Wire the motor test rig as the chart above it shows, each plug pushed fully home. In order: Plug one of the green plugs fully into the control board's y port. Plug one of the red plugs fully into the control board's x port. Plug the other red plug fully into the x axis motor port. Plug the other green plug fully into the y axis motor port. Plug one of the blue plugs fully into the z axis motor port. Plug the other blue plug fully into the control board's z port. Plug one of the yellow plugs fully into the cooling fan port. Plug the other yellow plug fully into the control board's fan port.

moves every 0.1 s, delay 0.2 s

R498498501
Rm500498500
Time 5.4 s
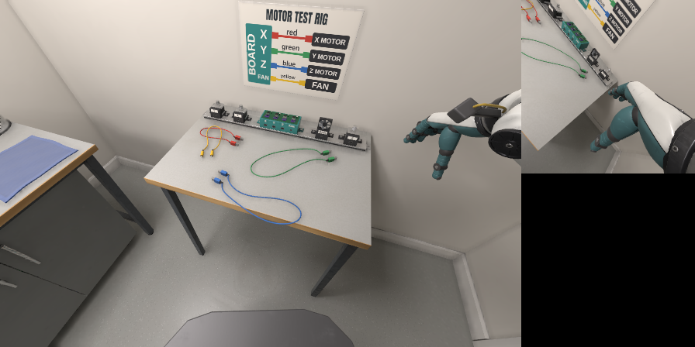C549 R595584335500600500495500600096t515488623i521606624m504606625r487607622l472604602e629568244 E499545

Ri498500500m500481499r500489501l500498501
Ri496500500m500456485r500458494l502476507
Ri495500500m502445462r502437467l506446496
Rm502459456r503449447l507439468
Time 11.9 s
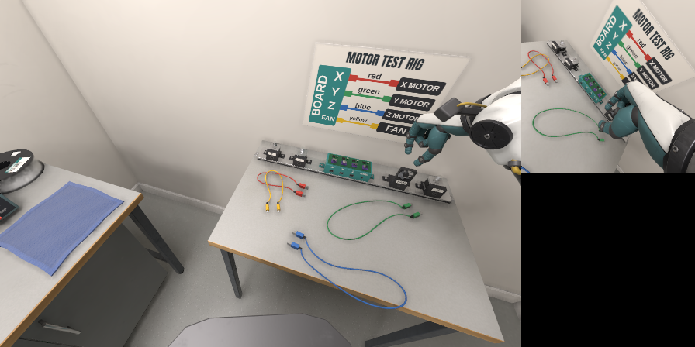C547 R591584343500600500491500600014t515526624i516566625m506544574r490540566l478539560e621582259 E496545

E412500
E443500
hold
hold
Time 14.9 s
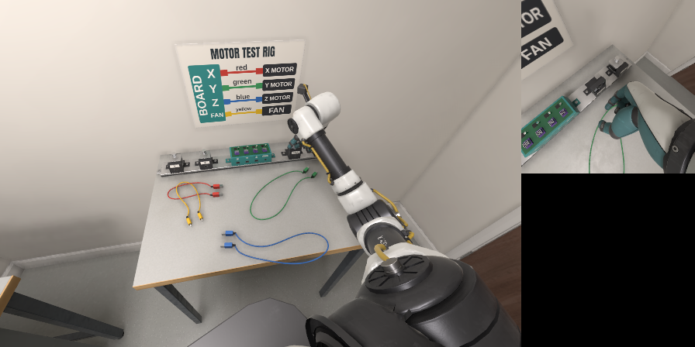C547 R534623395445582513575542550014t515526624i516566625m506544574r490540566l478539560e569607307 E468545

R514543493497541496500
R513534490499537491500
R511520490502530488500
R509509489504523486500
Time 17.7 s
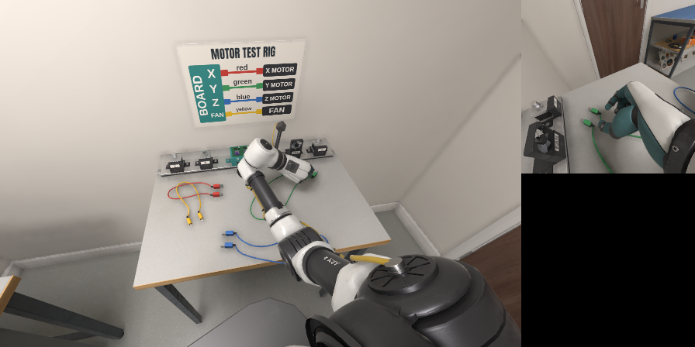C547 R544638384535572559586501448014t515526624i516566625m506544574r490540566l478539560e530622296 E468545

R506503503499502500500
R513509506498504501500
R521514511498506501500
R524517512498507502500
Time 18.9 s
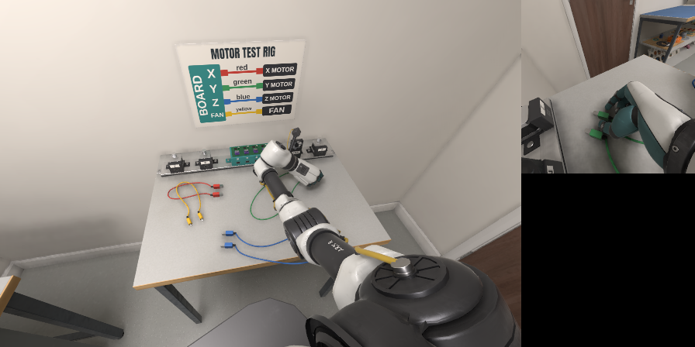C547 R557654391540577550578500437014t515526624i516566625m506544574r490540566l478539560e533615306 E468545

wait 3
Rt500506500i500496500
hold
Rt500506500i500496500
Rt500505500i500495500
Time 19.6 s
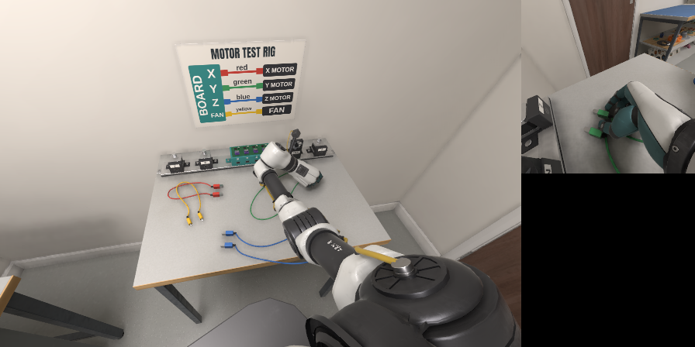C547 R557655391540577550578500437012t515527625i516566625m506544574r490540566l478539560e532614306 E468545

Rt500505500i500495500
Rt499505500i500495500
Rt499501500
Rt500504498i501496498
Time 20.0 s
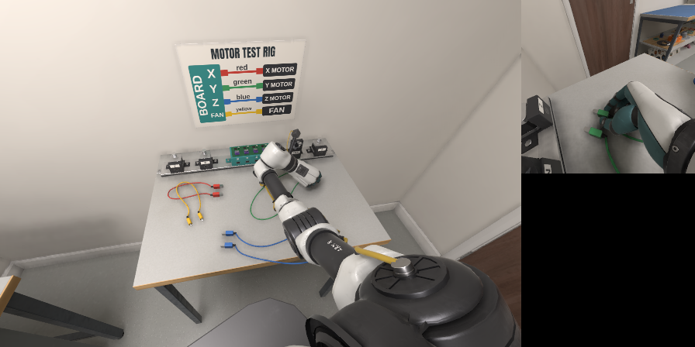C547 R557655391540577550578500438003t515534625i516560626m506543574r490540566l478539560e532614306 E468545

Rt501509497i502492497m500500497r500500497l501500498
Rt501512496i502490496
Rt501509497i501492497m500500497r500500497l501501497
Rt500505498i500495498m500500497r500500497l501500497
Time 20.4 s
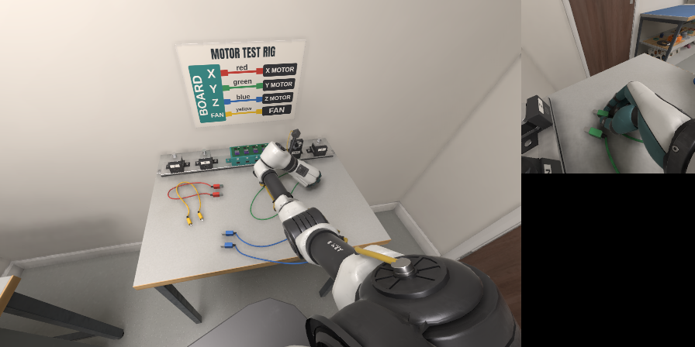C547 R557655391540577550578500438001t515535624i516558625m506544574r490540565l478539559e532614306 E468545

Rt500504499i500496499m500500497
Rm500500497r500500497l500500498
Rm500500497r500501498
R500497499t501506498i501495498l500501499
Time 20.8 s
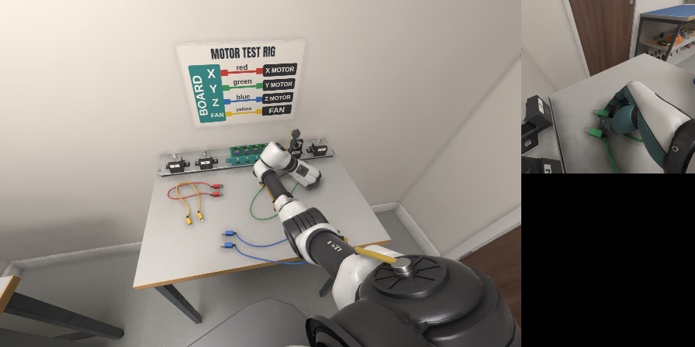C547 R557655391540577550578500438001t515535624i516559625m506544570r490540561l479539556e532614306 E468545

R500493498t501507498i501494498m500500498r500501499l500501499
R500486498r500501499l500501499
R498480498m500500498r500501498l500501499
R495477499501500501500i501493498
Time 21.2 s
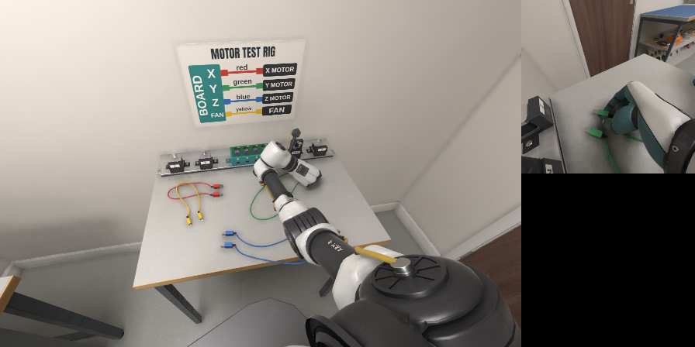C547 R557653391540577550578500438001t515536624i516559625m506544567r490541559l479540554e532614306 E468545

R487480497503497509500
R479484495506494518500
R472488493508491524500
R469491493508490525500
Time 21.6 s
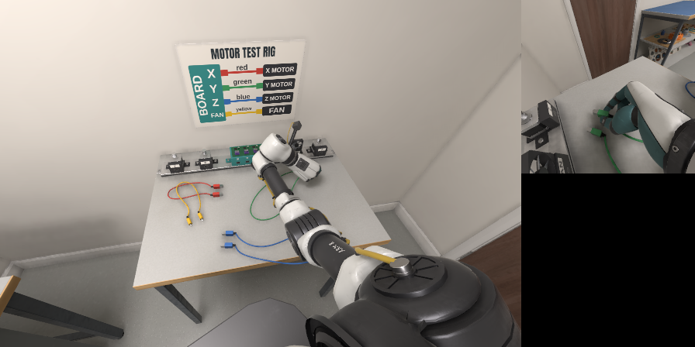C547 R553646391533578553579507440001t515536624i516558625m506544565r490542558l478541553e534615305 E468545

R467493493508489525500l500500499
R466494493508488526500t501509498i501492498m500501499r499501499
R466494493508488526500t501510497i501491497l500500499
R467495494508488526500t502512496i502489496m500501498r500501499l500500499
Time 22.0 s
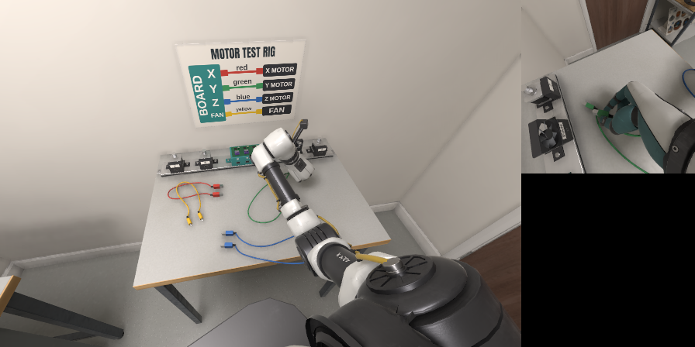C547 R542644389503578562579536451001t515536624i516558625m506544565r490542558l478541553e540621299 E468545

R467495494508489526500t502513495i502487495r500501499
R467495494507489526500t502514495i502486495
R466495494507488527500t502515495i503485495
R466496495506488527500r500500499
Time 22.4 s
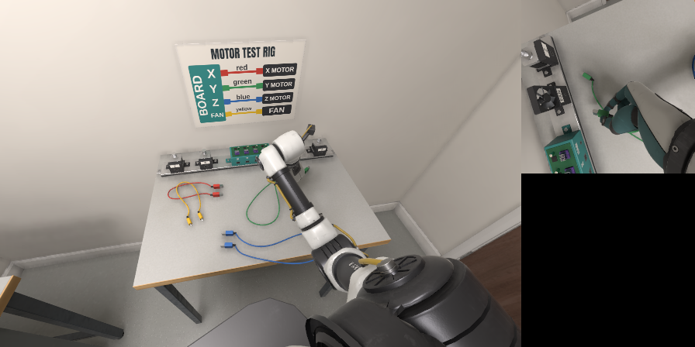C547 R525642386462564567565570470000t515536624i516558625m506545563r490543557l478541551e550624293 E468545

R466497495505488527500
R466497496504488526500
R465497496503487527500
R466499498502487526500
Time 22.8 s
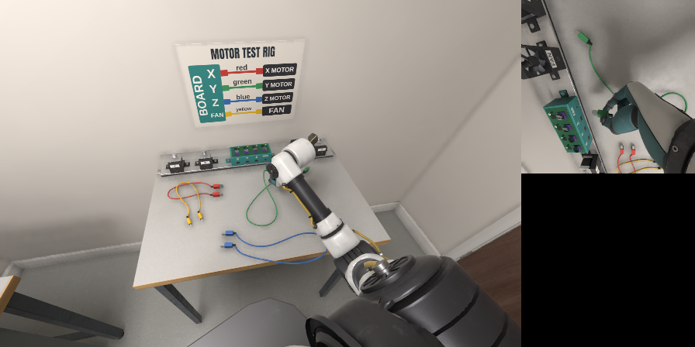C547 R510640384433540562539591484000t516537624i518558626m506545563r490543556l478541551e562623289 E468545

R472504504500490522500
R478510510500493516500
R485515516500496509500
R491518519
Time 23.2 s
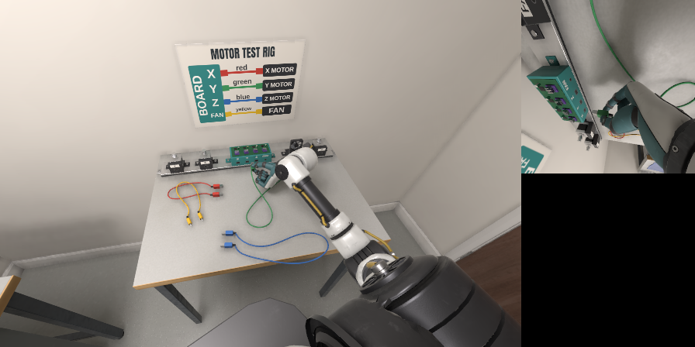C547 R497640384415514551510599489000t516537624i518558626m506545563r490543556l478541551e568621289 E468545

R495516518
R497513513
R499507506
R500502502t503510497i500489496
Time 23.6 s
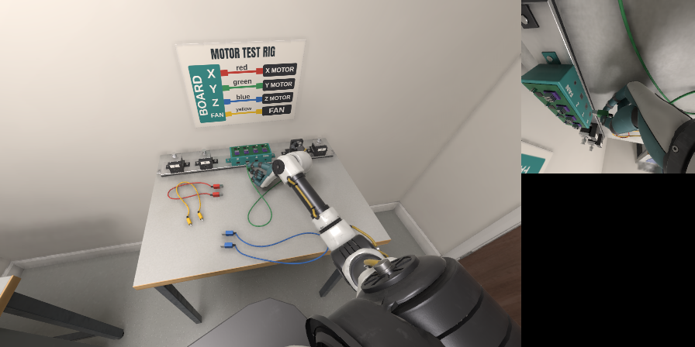C547 R493646390413510549505599489000t516537624i518558626m506545563r490543556l478541551e561622292 E468545

Rt503505499i499493498
Rm500500501
Ri501494498r500500501
Rt501507498i501494498
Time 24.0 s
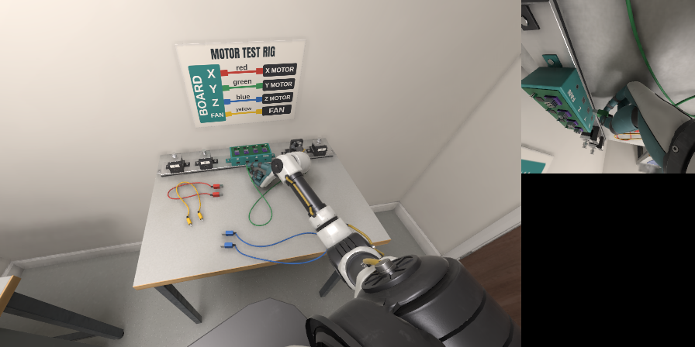C547 R493648392413510549505599489001t516536624i516558626m506545563r490543556l478541551e559622293 E468545

hold
hold
R499499501505498496500
R499499503510497493500
